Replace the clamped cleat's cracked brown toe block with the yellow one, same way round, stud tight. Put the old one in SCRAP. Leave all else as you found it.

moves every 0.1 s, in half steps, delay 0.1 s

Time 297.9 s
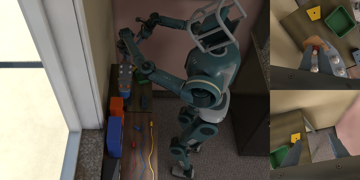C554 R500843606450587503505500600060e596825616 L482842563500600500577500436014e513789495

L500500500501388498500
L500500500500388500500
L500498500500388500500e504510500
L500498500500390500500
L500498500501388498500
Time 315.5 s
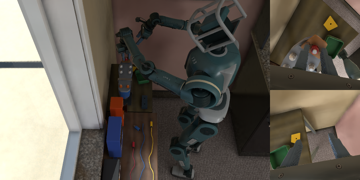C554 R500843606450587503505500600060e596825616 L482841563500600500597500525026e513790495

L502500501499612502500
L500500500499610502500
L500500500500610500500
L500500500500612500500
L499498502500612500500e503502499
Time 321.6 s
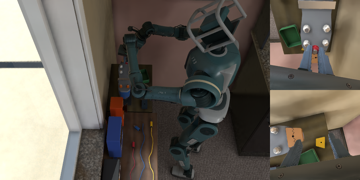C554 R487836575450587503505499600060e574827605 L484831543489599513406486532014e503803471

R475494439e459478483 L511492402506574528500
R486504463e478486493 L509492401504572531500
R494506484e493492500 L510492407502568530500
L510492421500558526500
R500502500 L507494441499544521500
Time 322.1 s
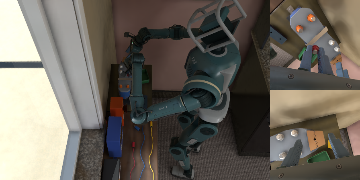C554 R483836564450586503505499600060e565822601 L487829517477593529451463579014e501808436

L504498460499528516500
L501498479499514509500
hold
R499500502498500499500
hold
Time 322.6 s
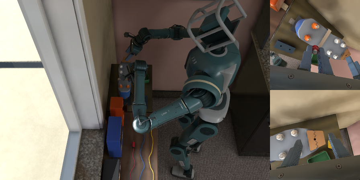C554 R483836564450586503505499600060e565822601 L487828510474591533470460587014e504807423

R500500500500500500496
R498504499
R496510500
R492520502
R489530502
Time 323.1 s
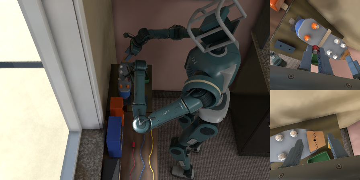C554 R482837564450587503505500600056e565822601 L487828510474591533470460587014e504807423

R492530502
R496524500
R498514499
R500506500
hold
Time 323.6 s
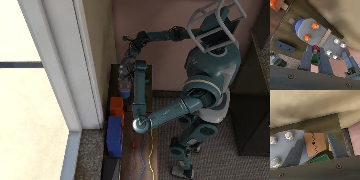C554 R480843564450587503505500600056e566824601 L487828510474591533470460587014e504807423

R500500500500500500460
R500500500500500500460
R500500500500500500460
R500500500500500500460
R500500500500500500490
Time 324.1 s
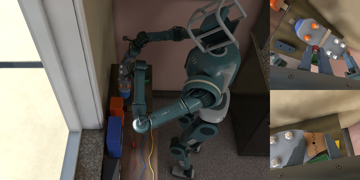C554 R480844564450587503505500600043e566825601 L487828510474591533470460587014e504807423

R500500500500500500490
R500500500500500500490
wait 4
R500490500
R504478500
R526472505500498500500
R551476509500494500500
R576492511500490500500
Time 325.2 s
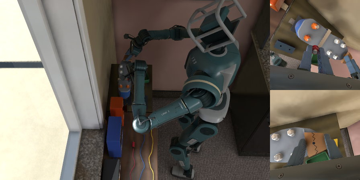C554 R484839565450587502504500600042e567823602 L487828510474591533470460587014e504807423

R592512509500488500500
R582544498499486497500
R562572488499482497500
R538592477500482500500
R520596472500482500500
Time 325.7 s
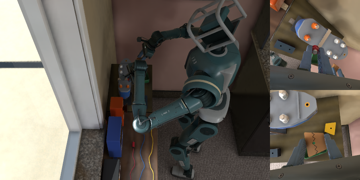C554 R504849565450587496491500600042e585827611 L487828510474591533470460587014e504807423

R512590474500484500500
R509574479500488500500
R505552489500492500500
R502532494499494502500
R501516498
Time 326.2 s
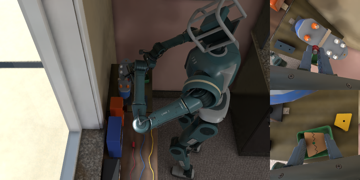C554 R506869559451587490479500598042e593833609 L487828510474591533470460587014e504807423

R500504500
hold
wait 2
R500510500
R500522500
R499538497
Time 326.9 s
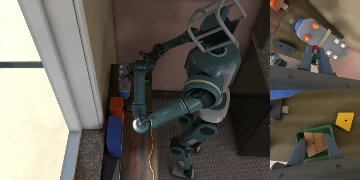C554 R506872559451586489478500598042e594833608 L487828510474591533470460587014e504807423

R498548499
R500542500
R502530501502500501500
R500520500
R501516498
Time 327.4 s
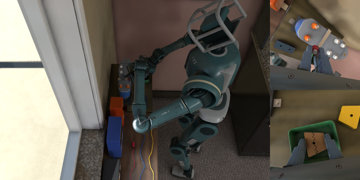C554 R506882559451586490478499598042e596836606 L487828510474591533470460587014e504807423

R500508500
hold
hold
R500500500
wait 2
L500500500
R500500500500500500510
hold
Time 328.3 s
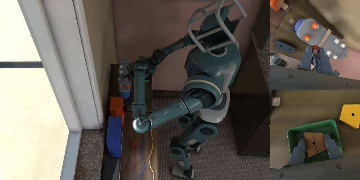C554 R506883559450586490478499598042e596836606 L487828510474591533470460587014e504807423

hold
hold
R500496500
R500488500
R498472503500500500520
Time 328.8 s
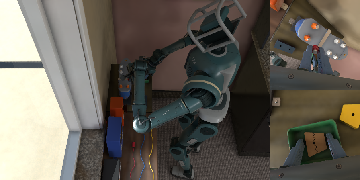C554 R506882559450586490478499598052e596836606 L487828510474591533470460587014e504807423

R495448508501496498500
R485442524502484497500
R468466553502464494500
R452492578503448492500
R445506589500438496500
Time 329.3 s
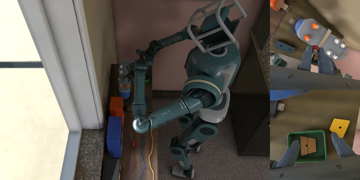C554 R501872567456588482461499592072e592830611 L487828510474591533470460587014e504807423

R451510580498432499500
R467516559498430503500
R479520536497438505500
R491522518497456505500
R497516505498474503500
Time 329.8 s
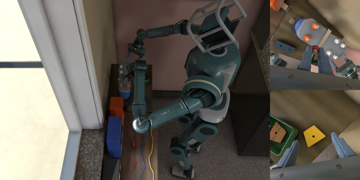C554 R492876583473587459417500555072e582822613 L487828510474591533470460587014e504807423

hold
hold
hold
R499506497500500500494
R499512494
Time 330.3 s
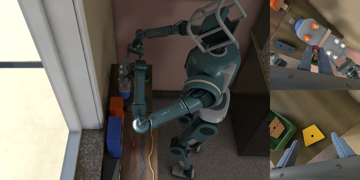C554 R492877583476587456413500549072e580822612 L487828510474591533470460587014e504807423

R499520490
R499526487
R500524493
R501516498
R500508500
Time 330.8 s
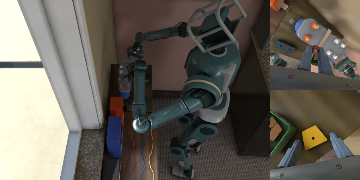C554 R491883581476587456413500548066e579824610 L487828510474591533470460587014e504807423

hold
hold
hold
R500500500500500500481
hold
hold
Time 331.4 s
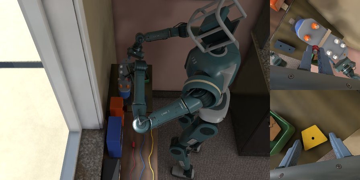C554 R491884581476587456413500548059e579824610 L487828510474591533470460587014e504807423

hold
hold
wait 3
R500488500
R500476500500502500500
R502458504501516491500
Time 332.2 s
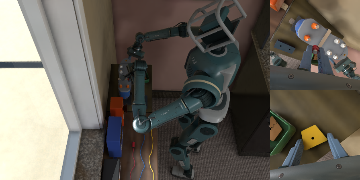C554 R491882581476587456413500549055e579824610 L487828510474591533470460587014e504807423

R509442508502536478500
R515436510507558467500
R517434514510576459500e491474511
R519434515512586460500
R519436515514590464500
